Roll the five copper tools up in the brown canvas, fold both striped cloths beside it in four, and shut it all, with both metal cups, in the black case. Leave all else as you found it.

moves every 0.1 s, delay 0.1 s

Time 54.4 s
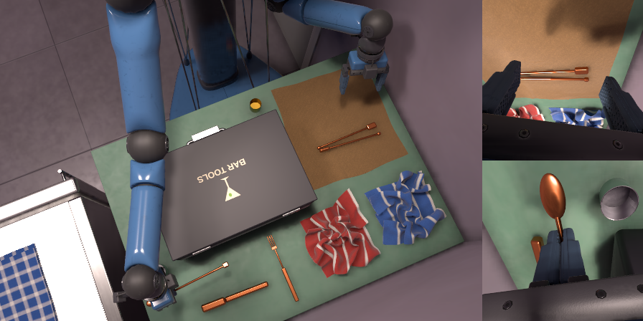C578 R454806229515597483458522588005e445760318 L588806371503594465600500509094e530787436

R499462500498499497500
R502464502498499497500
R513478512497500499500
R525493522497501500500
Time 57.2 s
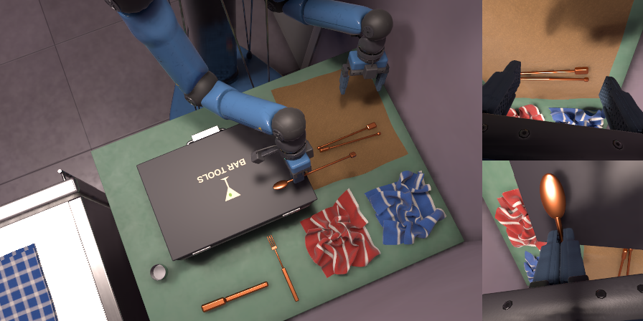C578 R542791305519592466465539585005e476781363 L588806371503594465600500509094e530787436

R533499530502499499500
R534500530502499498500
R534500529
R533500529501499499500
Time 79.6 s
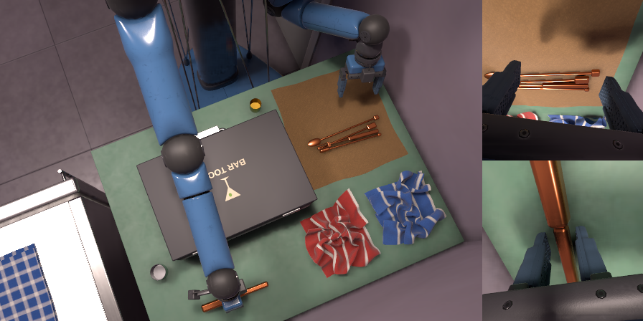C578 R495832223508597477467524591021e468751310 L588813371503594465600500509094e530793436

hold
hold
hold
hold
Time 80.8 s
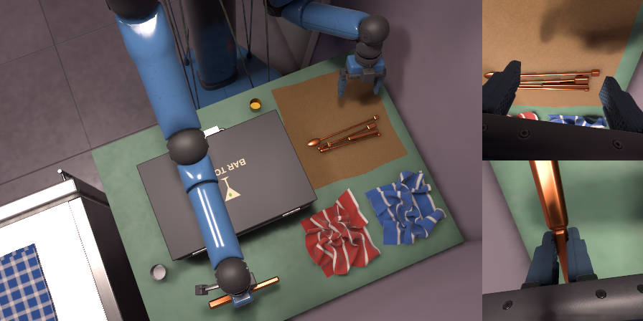C578 R503811228509597476464525590016e470760317 L588813371503594465600500509094e530794436

R515471510500499500500
R517473511
R522481517499499499500
R528490525
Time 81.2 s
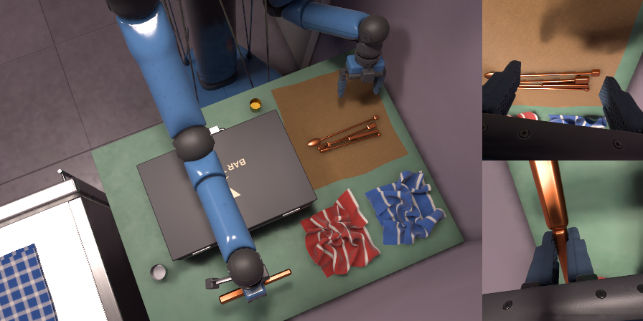C578 R511800234510596476463526589016e474761320 L588813371503594465600500509094e530793436

R530494528
R530494528499500500500
R530494528
R530494528
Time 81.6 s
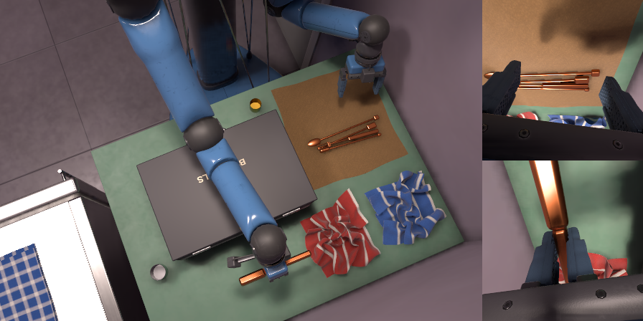C578 R525798247510596474463528589016e479766327 L588813371503594465600500509094e530794436

R530493527499500499500
R530494528
R530494528
R530493528499500500500
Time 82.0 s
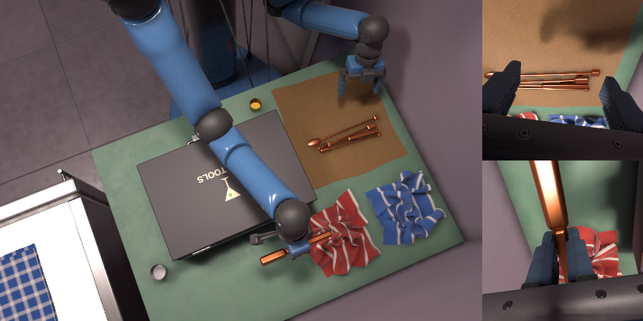C578 R538795259511596473464529589016e485768333 L588813371503594465600500509094e530793436

R530494528
R530494528
R530493528499500499500
R529494529
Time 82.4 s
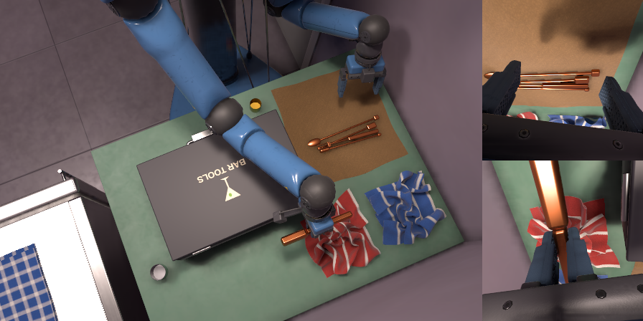C578 R552793271511595472464530588016e492768339 L588813371503594465600500509094e530793436

R525497533
R522499536
R520501539501499499500
R520501539
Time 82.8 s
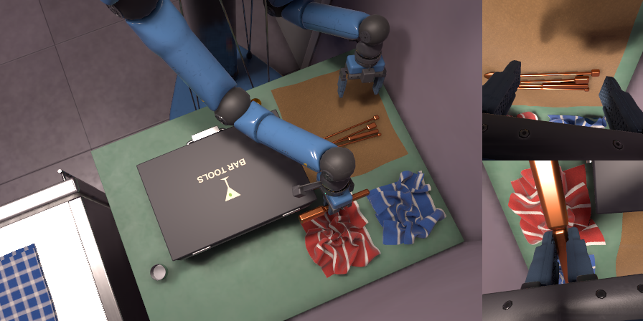C578 R562792287512595472464531588016e496769347 L588813371503594465600500509094e530793436

R520501539501500499500
R520501539501500499500
R520501539
R520501538501500500500
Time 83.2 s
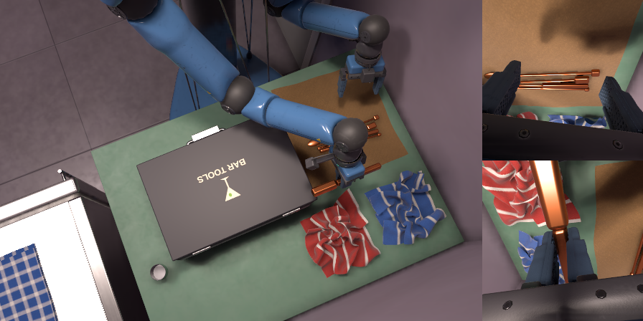C578 R571793304513595473464530588016e500771355 L588813371503594465600500509094e530793436

R520501539502500499500
R520501539
R520501539
R518503538502499500500
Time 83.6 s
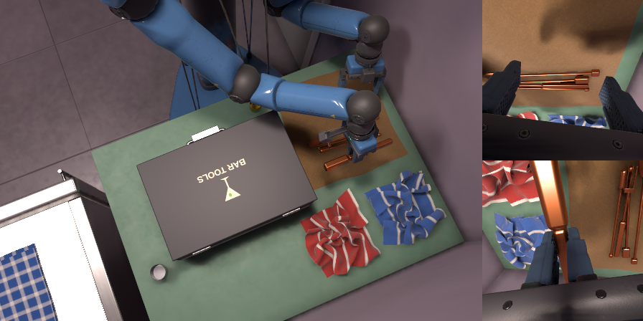C578 R580794322514596474464529589016e504770362 L588813371503594465600500509094e530793436

R510517532505499502500
R500532524507500504500
R495539522508500505500
R495539521509500505500
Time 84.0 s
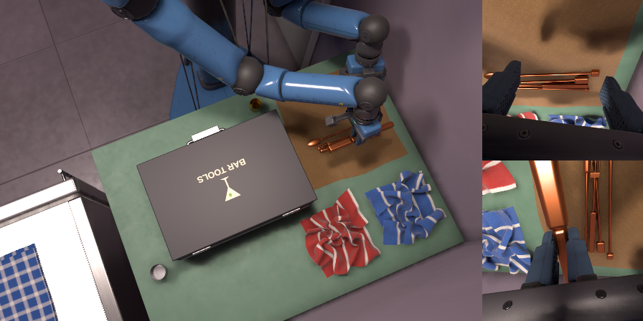C578 R582806334509598484463518591016e504771366 L588813371503594465600500509094e530794436

R496538521509500505500
R496536521508500505500
R497526513505500503500
R499515504
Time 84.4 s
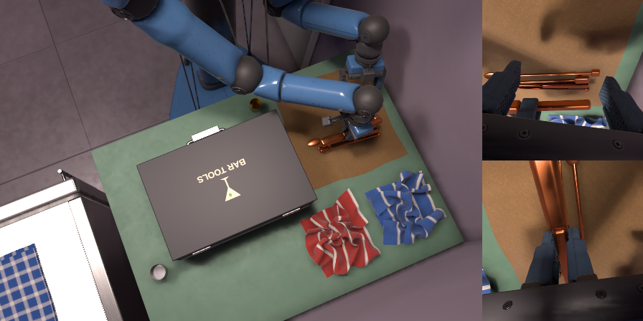C578 R581821342502600495462506592016e503772367 L588813371503594465600500509094e530794436

R499510500
R499510500
R500510500
R500509500
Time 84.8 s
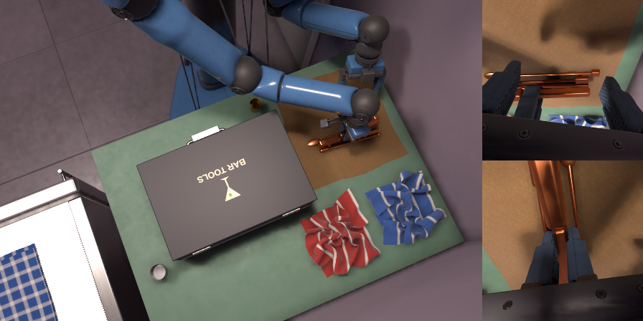C578 R580826342502600495462505592016e503773367 L588813371503594465600500509094e530793436

R500505500
hold
hold
hold
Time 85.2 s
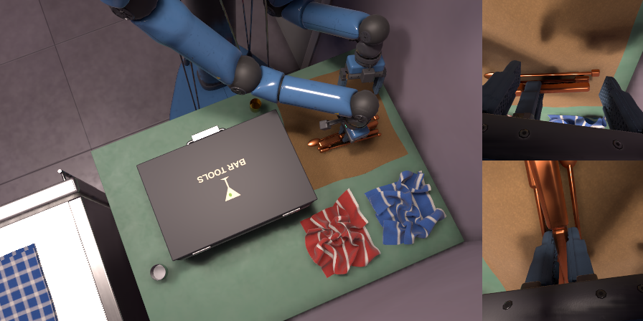C578 R580828342502600495462505592016e502773368 L588813371503594465600500509094e530793436

hold
R500499500500500501511
hold
R500500501500500500500
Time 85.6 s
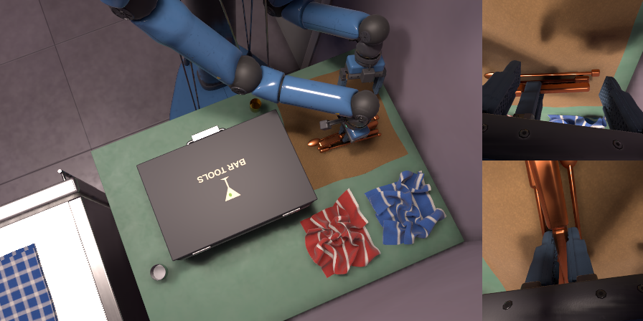C578 R581828342501600495462505592016e503772367 L588813371503594465600500509094e530793436

hold
R499497500
R500482500
R500470498500500500503 L500500500500501499500
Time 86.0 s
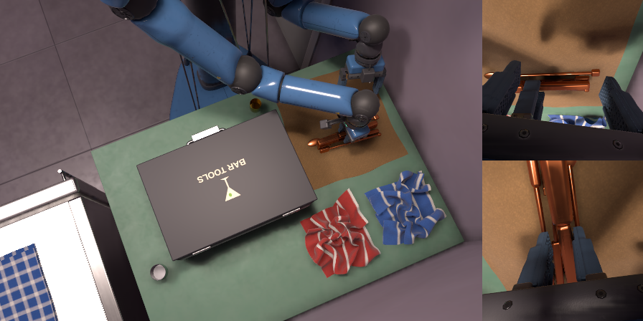C578 R580825342502600495462505592027e503772367 L588813371503594465600500509094e530793436

R499478491 L501500498501506497500
R497492483501500501503 L501500496503511495500
R497498479502500501500 L502500495503513494500
R497498478502500500503 L502500495503513493500
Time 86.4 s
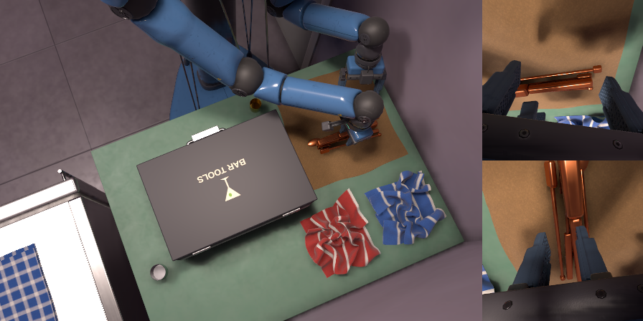C578 R580819336501600496462504592033e504770364 L588813370505594467600493495094e532794436

R497498480 L502500495503513493500
R497498480501500501503 L502500495503513494500
R497497479 L502500495503514494500
R496498480501500500504 L502500496503514493500
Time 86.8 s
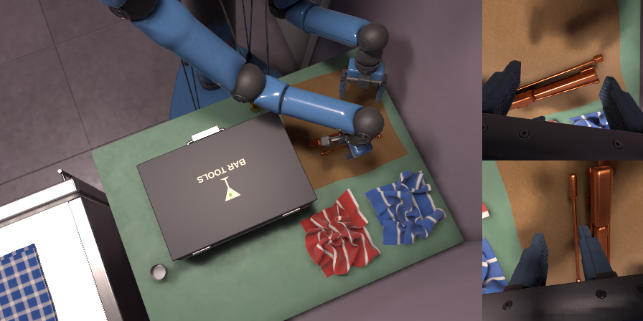C578 R578818327500600498462502592039e505768359 L589813367508595470595484474094e534794435

R496498480501500500500 L502500495503513493500
R497498481501500501500 L503500494503513494490
R499501486 L505501489504514495500
R500504492 L508503484504515497479
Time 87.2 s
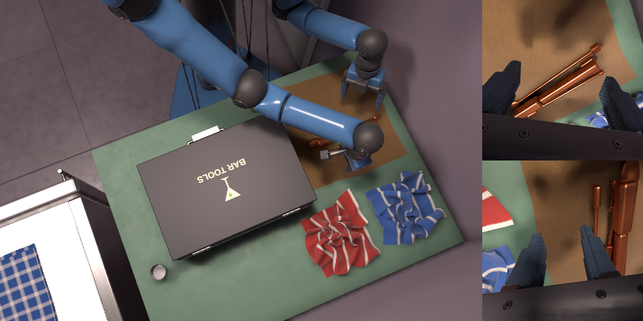C578 R577818319500600500462500592043e506765354 L591813364511596474586477454094e538795432

R501505494 L509503480504515498500
R500505495 L509503480504515498474
R500505495 L508503480504515498500
R500505495 L508503481504515498490
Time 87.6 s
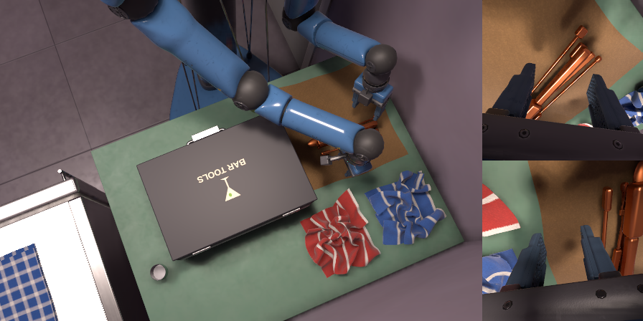C578 R577820316500600500462500592043e506763353 L595815355508597477571479433063e546796423

R500505495 L509502481504515497500
R501505495 L509502481504515497490
R501505495 L509503481504515498500
R500505495 L509504480504514498500
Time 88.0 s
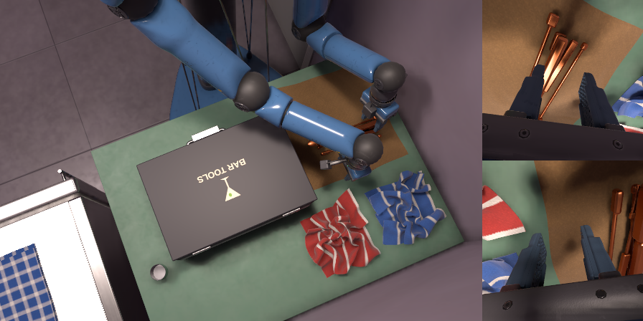C578 R577823314499600500462500592043e507762351 L599817346507598482553481417042e552795414

R500505497 L510506478505510499500
R500504499 L511509476505506501500
R500504500 L511510476505504502500
R500504500 L511510476505504502500
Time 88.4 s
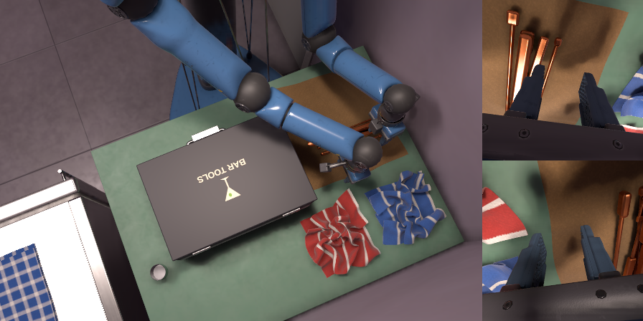C578 R578825313500600500462500592043e507761351 L604821336504599490543489410042e559792403

R500505500 L511510475505504502500
R500505500 L510511476505503502500
R500508500 L508515483505502501500
R500510500 L505518490504501501500
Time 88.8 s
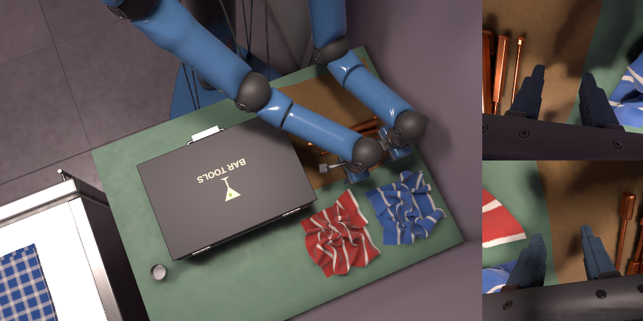C578 R578828313500600500462500592043e508761351 L608826326501600498538498408042e565787392

R499506500 L502511495502500501500
R500502501
R500500501 L499500500
hold
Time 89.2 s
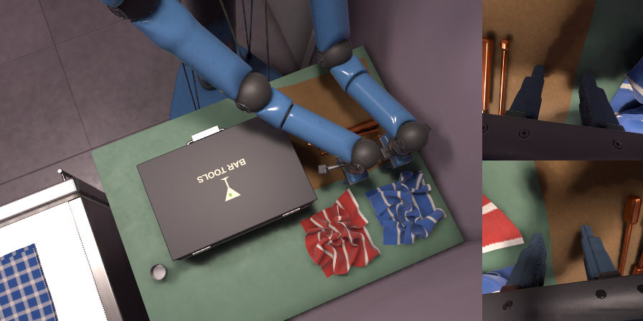C578 R578830313500600500462500592043e508761351 L609829325500600500538500408042e566787391

hold
hold
R500506500 L500505501
R500510500 L500510502
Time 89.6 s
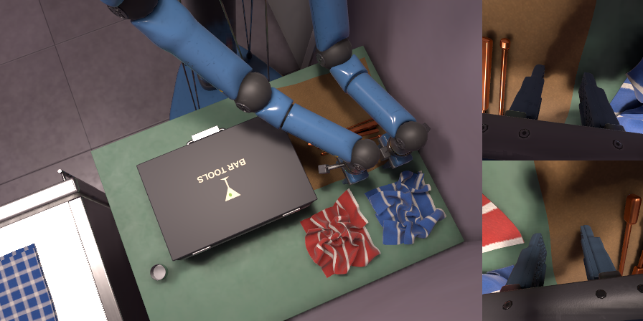C578 R578831313500600500462500592043e508760351 L608830325500600500538500408042e566787391

R500509500 L499509502
R500505500 L500505500
R500503500 L500503500
R499504500 L500503500500500500497
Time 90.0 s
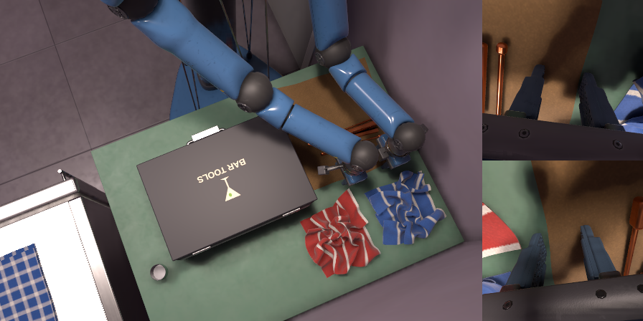C578 R578833313500600500462500592043e509759350 L608833325500600500538500408042e566787392

L500504500500500500490
L500504500500500500490
L500504500500500500490
hold
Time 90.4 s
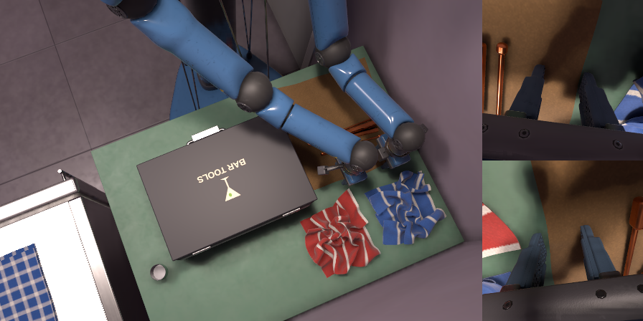C578 R578833313500600500462500592042e509759350 L608833326500600500538500408033e566787392

L500503499499500500509
hold
hold
hold
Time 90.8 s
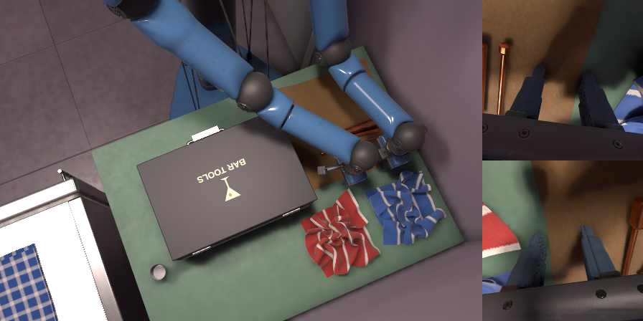C578 R578833313500600500462500592043e509759350 L608833325500600500538500408042e566787392

R500504500502500501500 L500503500502500501500
R499504500504500502496 L500503501504500502496
R499503501 L500503501503500501500
R498504502501500501492 L500503502501500500492
